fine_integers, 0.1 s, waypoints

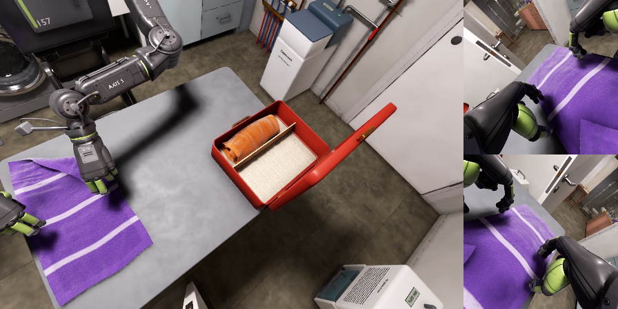R 514 -328 76, 0 2 -100, 97 23 0, 55, tips 15 12 124, 24 82 126, 6 82 126, -10 41 66, -22 39 60. L 518 -146 80, 0 0 -100, -96 27 0, 55, tips 15 -12 124, 24 -82 125, 6 -82 125, -10 -40 66, -21 -39 59. Base. Camera 864 -81 737, -26 39 -88, 62 77 16
51353,-32801,7553,-19436,-24523,-181,5497,1526,1176,12438,2376,8163,12558,614,8184,12560,-988,4066,6553,-2173,3908,5958,51809,-14587,7952,-19001,24966,25,5480,1518,-1204,12433,2393,-8156,12506,604,-8213,12479,-976,-3984,6576,-2148,-3898,5937,0,0,0

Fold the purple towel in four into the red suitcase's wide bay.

51353,-32801,6953,-19440,-24539,-84,5066,1526,1576,12438,2376,7763,12558,614,7784,12560,-993,4085,6388,-2154,3910,5970,51809,-14587,7352,-19022,24999,91,5082,1518,-1604,12433,2393,-7756,12506,604,-7913,12479,-982,-3996,6580,-2102,-3906,5908,-9,-58,-2
